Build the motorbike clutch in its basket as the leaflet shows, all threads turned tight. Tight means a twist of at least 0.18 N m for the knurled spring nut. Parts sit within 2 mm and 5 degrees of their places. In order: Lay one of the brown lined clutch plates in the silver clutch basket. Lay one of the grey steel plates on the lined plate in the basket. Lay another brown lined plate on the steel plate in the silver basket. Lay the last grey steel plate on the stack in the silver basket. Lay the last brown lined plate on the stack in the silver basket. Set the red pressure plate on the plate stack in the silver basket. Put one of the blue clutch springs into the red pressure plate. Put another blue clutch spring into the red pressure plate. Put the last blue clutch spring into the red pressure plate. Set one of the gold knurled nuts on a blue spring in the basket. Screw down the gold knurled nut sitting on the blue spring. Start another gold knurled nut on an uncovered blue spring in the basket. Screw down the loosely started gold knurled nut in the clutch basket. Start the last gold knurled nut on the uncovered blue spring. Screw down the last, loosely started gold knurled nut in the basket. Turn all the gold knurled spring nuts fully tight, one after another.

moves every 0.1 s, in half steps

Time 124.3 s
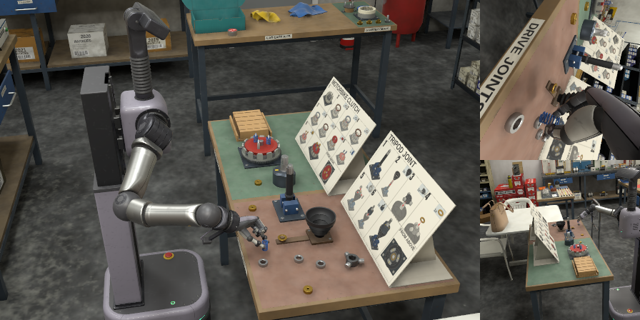C531 R511761571567565465546501589006t512526605i513552606m506537556r492534550e407745597

R497482646502460499500e490512508
R498480648502460499500e495506504
R497482646502460499500e502500499
R497482646500458500500e510498497
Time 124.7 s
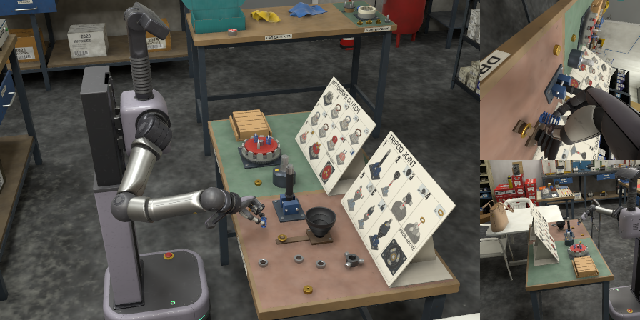C531 R511759595574565481525501597006t512526605i513552606m506537556r492534550e405746598

R497482646500458500500
R497482646500458500500
R497480646500460500500
R499480645500460500500
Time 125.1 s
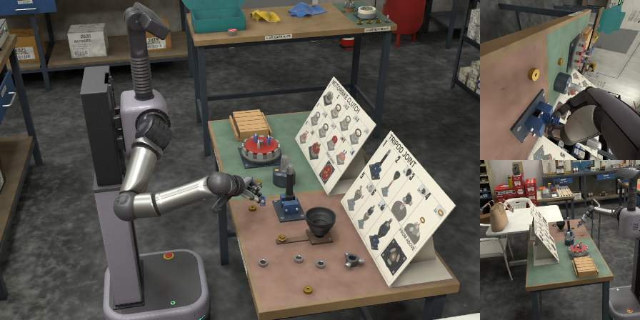C531 R510755622576565500499501600006t512526605i513552606m506537556r492534550e408744596

R499482645500460500500e551476483
R499482645502458499500
R497482646500458500500t502508498i501492497r500501500
R497482646500460500500
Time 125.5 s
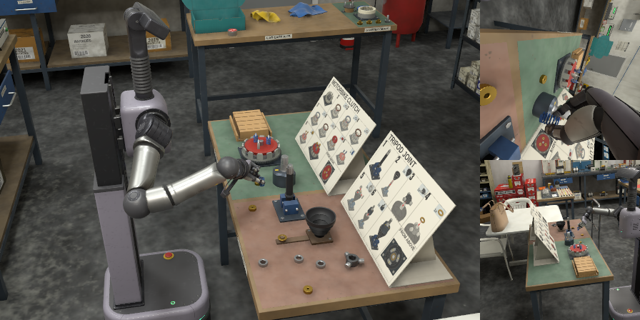C531 R510753643575565515479501598006t512526605i513552606m506537556r492534550e418739593

R497482646501460502500
R499480645501460502500
R499482644500460500500
R499482644500460500500
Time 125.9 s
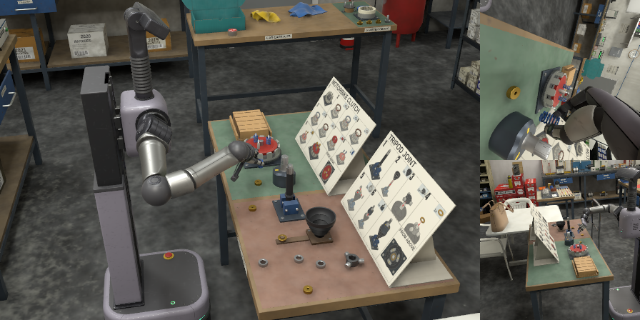C531 R510750667569565532458501591006t513526605i513551606m506537556r492535550e435724591

R501482643502460499500
R501482645500460500500
R504482646500460500500
R502482649502460499500
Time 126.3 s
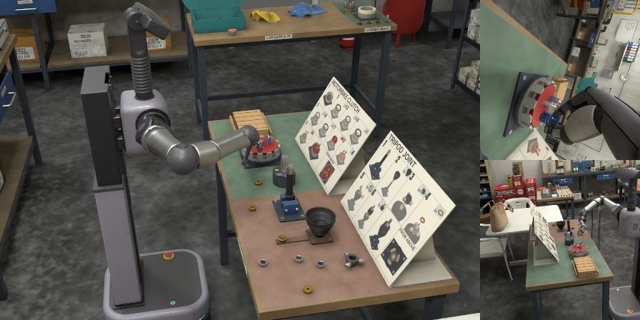C531 R510747693559565548436501577006t513526605i513551606m506537556r492535550e455702600

R501482643502462499500
R499486606502472499500
R497490560502484499500
hold
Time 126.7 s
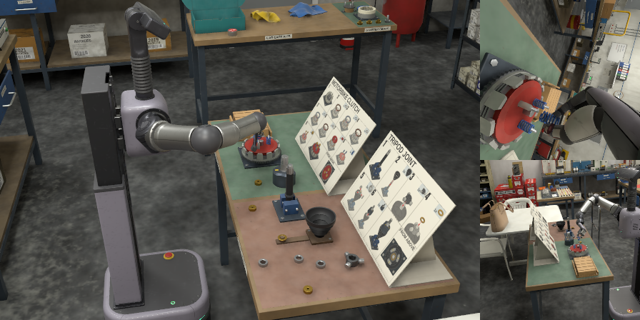C531 R510745712550565557424501565006t513526605i513551606m506537556r492535550e469696613

hold
R499498503
hold
R499506503
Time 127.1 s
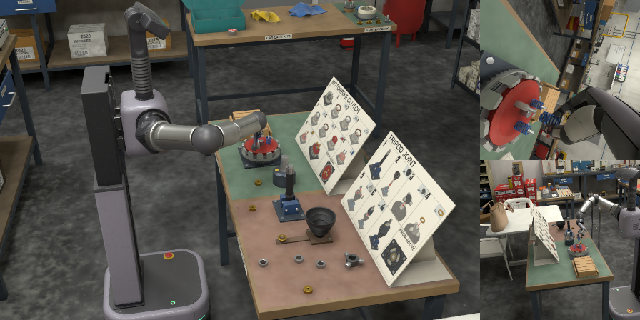C531 R510744713549565558424500564006t513526605i513551606m506537556r492535550e470696613

R497516503
R497526503
R497532503
R497534503
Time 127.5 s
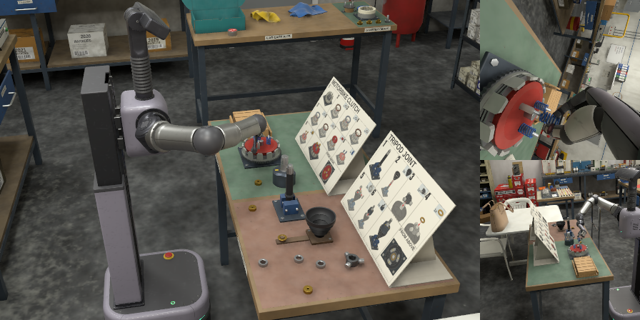C531 R510748713549565558424500565006t513526605i513551606m506537556r492535550e471698613

R498538501
R498540501
R498542501
R499536503497500499500
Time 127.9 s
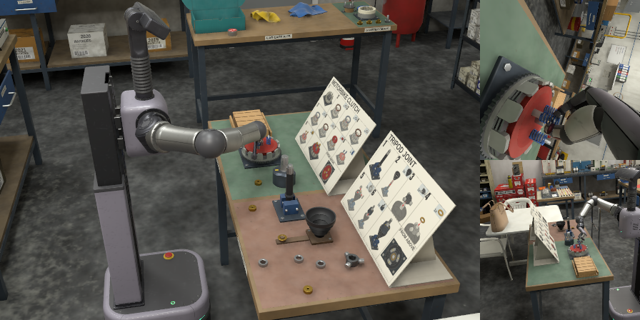C531 R510754713549565558424500564006t513526605i513551606m506537556r492535550e472701613

hold
hold
R498502501500500500500
hold
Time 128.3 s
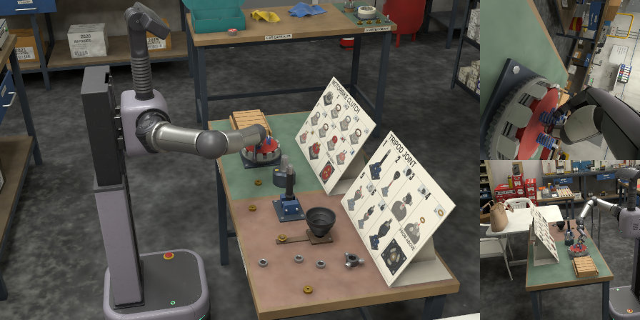C531 R510757713550565557424501564006t513526605i513551606m506537556r492535550e473702614

hold
Rt500506499i501494499
Rt500502500i500498500
Rt500499500i500501500
Rt501498500i500502500
Rt501497499i500503499
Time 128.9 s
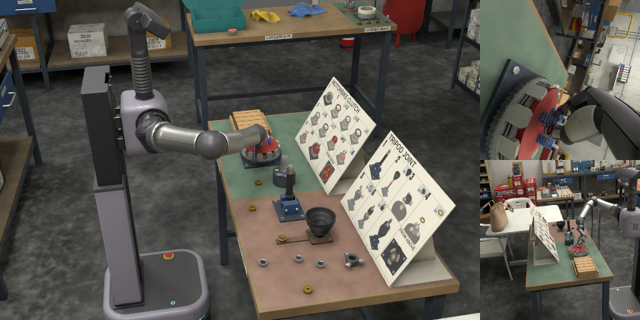C531 R510757713549565558424501564008t512524605i513552606m506537556r492535550e473702614

Rt500496500i499504500
Rt500495500i500506500m500499502r500499503
Rt500497500i500505500m500499503r500499504
Rm500499504r500499504
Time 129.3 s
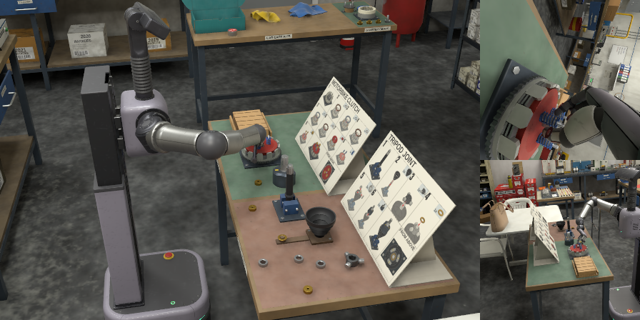C531 R510757713549565558424501564015t513520605i513558606m506536557r492534552e473702614

Rm499500504r500499503
Rm499501504
Rm500500502
R498498501m500501501
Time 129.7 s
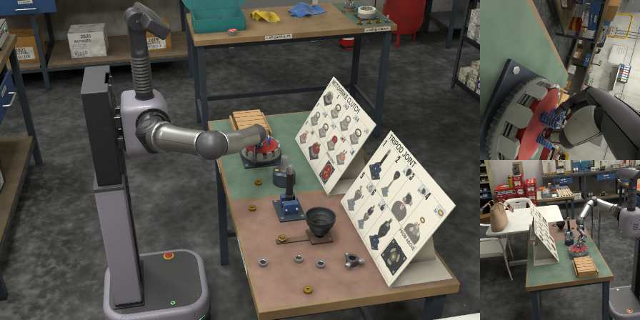C531 R510757713549565558424501564016t513519605i513560606m505536562r492534555e473702614

R497484499
R494468496
R492446494
R491432492
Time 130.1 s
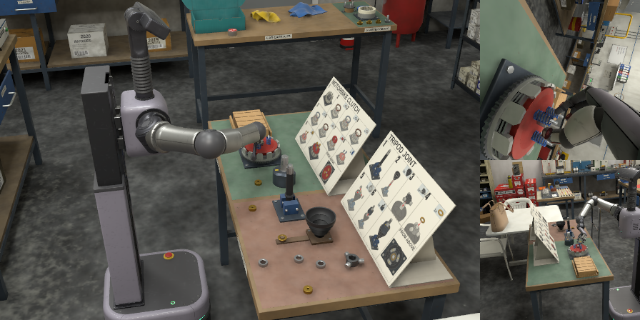C531 R509754712549565558424501565017t513519605i513560606m505537562r492533555e471700613

R492422494
R492422494
R492442496
R496466499
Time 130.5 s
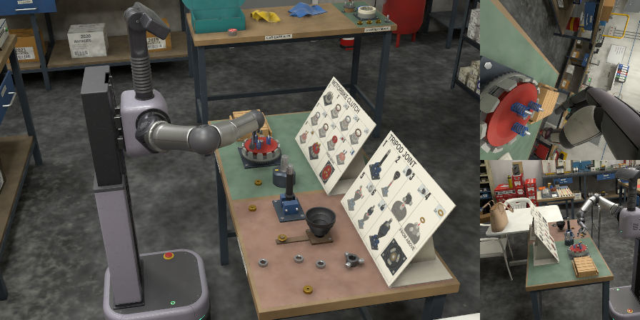C531 R508742711550565558424501565017t513519605i513560606m505537562r492533555e467695611

hold
hold
hold
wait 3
R498502501
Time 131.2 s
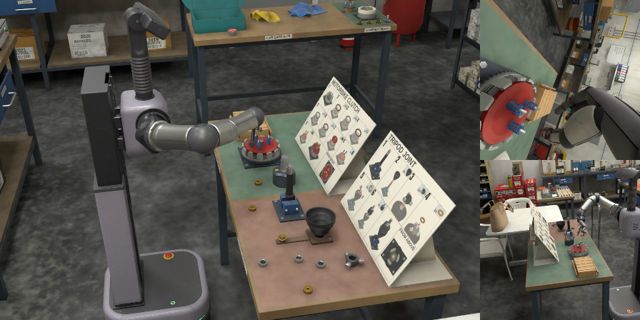C531 R508740711549565558424501564017t513519605i513560606m505537562r492533555e467695611

hold
hold
hold
R480500458500518500500t500496500i500503500
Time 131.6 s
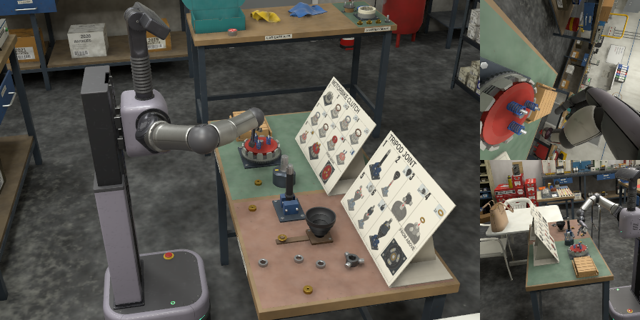C531 R508740711549565558424501564017t513519605i513560606m505537562r492533555e467695611

R460498416501534502500t500494500i500506500
R446498387501546502500
R444496386503546501500e363612402
R452498392503546503500e369678421
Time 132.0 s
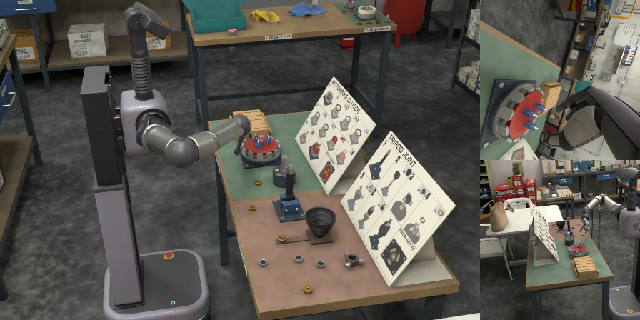C531 R502740694560565546439501579025t513514605i513565606m505537562r492533555e449702597

R466498389501548504500t500499500e376716456
R483500377499552504500e378706487
R498502366499556503500e385674515
R509504360499558504500e395632526
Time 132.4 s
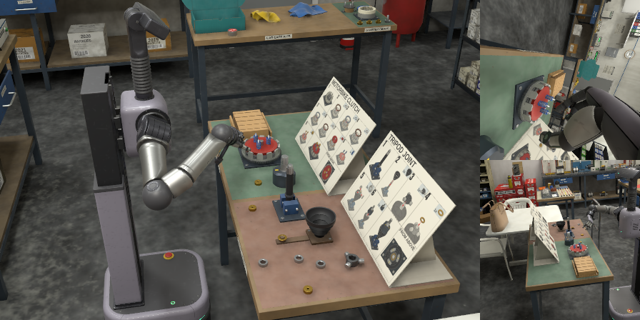C531 R497739678568565533458498591026t513513605i513566606m505537562r492533555e430734592

R518504357499558504500e411596529
R524502355499558504500e427568528
R526502355499556504500e441546526
R529502356499556504500e452532520
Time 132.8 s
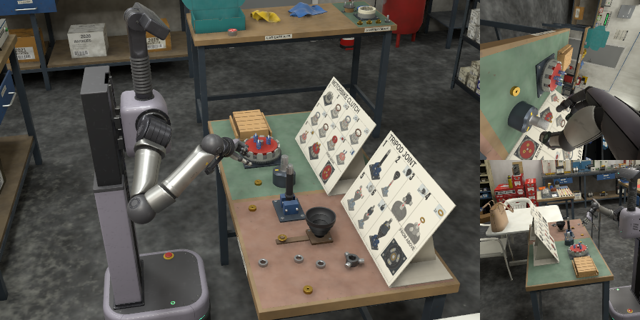C531 R501740652574566508492497600026t513513605i513566606m505537562r492533555e417748597

R527500357499556504500e463520516
R527500358499556504500e472512511
R527500358499556503500e479506507
R530500360499556503500e486500502
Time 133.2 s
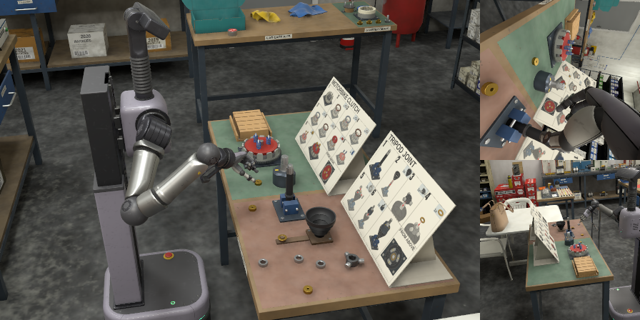C531 R505740628572568485523497597026t513513605i513566606m505537562r492533555e411751599

R530500360499554503500e493496498
R530498360501554502500e501490496
R530498360501554502500e506486492
R530498362501554502500e511482488
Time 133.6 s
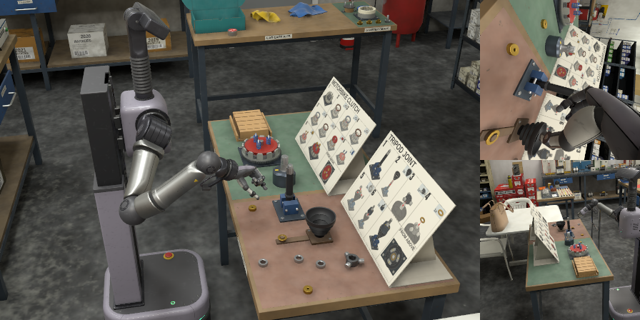C531 R510740604563569465551497586026t513513605i513566606m505537562r492533555e411750598

R530498362501554502500e517478486
R533498363499556503500e522474484
R533500363499556503500e528468482
R539508369499554503500e534466482
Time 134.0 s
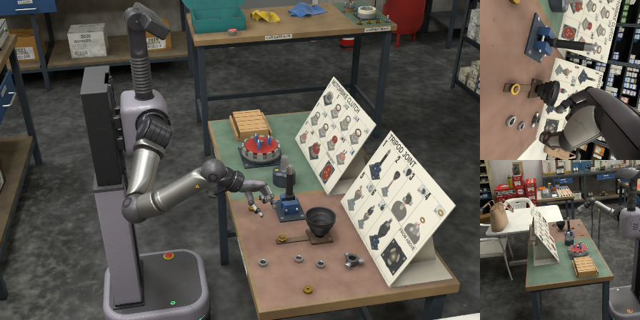C531 R514740583551570450572497569026t513513605i513566606m505537562r492533555e414746596

R545518374501554502500e541462483
R556530383501554502500e549456482
R566544392501554502500e557448481
R575558402499554503500
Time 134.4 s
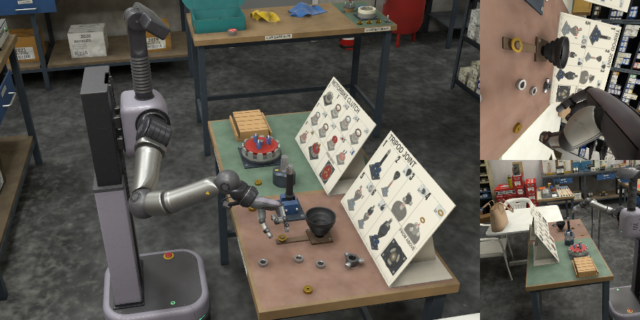C531 R520744562532572438590498544026t513513605i513566606m505537562r492533555e422739593

R582572410499554503500
R585576419499552503500
R578574424499548503500
R566560430498544501500
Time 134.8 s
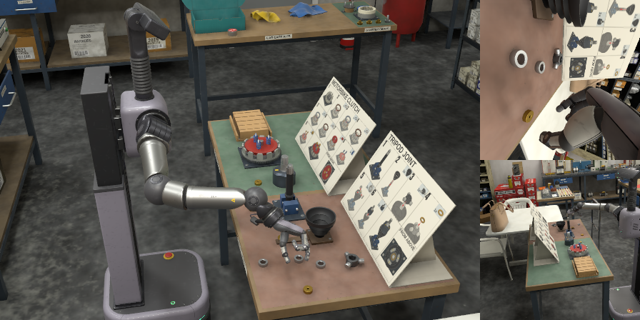C531 R533756547511573432599500516026t513513605i513566606m505537562r492533555e437723591

R545534450497530499500e610396540
Re568448528
hold
hold
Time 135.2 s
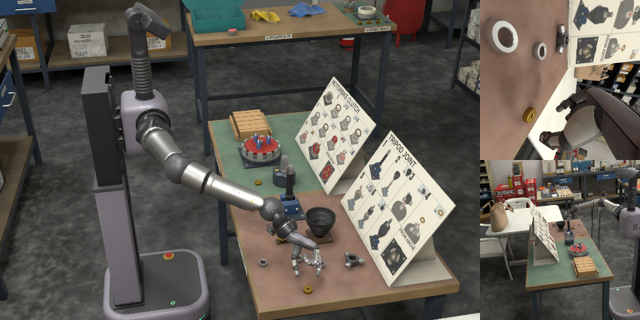C531 R540762539500572431600500500026t513513605i513566606m505537562r492533555e450710596

hold
R501502502
R500518500
R501536496498500501500
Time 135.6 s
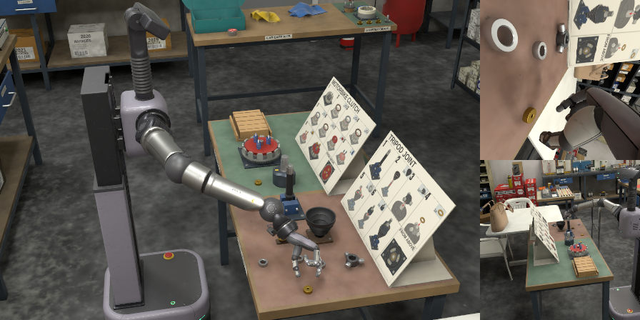C531 R540763539500572431600500500026t513513605i513566606m505537562r492533555e451710596

R502546493
R501546491
R499540492
R498534494
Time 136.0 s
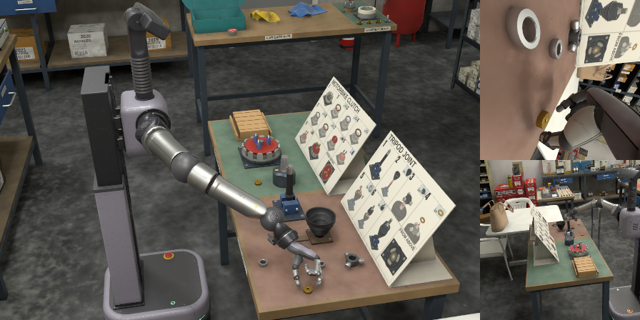C531 R540770537500572430600500500026t513513605i513566606m505537562r492533555e455711598

R499522496
hold
hold
hold
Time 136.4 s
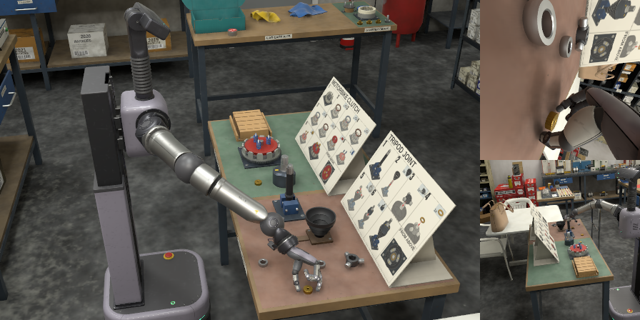C531 R540774536500572430600500500026t513513605i513566606m505537562r492533555e457712599

R499498503
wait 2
Rt500506500i500494500
hold
Ri500494500
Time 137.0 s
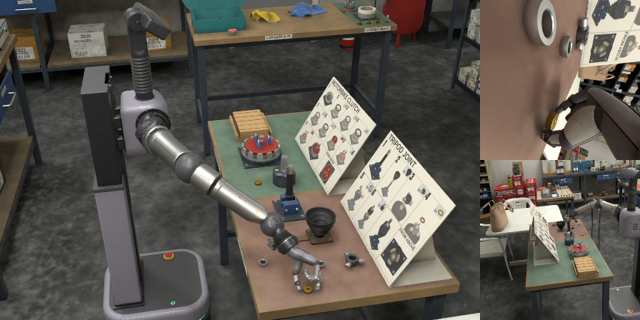C531 R540774536500572430600500500019t513517605i513561606m505537562r492533555e457712599

Rt500505500i500494500
Rt500505500i500494500
Ri500494500
Rt500505500i500493500
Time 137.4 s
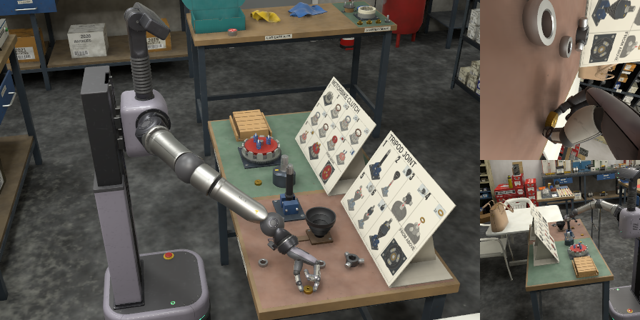C531 R540774536500572430600500500013t513521605i513556606m505537562r492533555e457712599

Rt500502499i500497499
Rt501506498i501493498
Rt501511497i502489496m500500497r500500498
Rt501508498i501493498
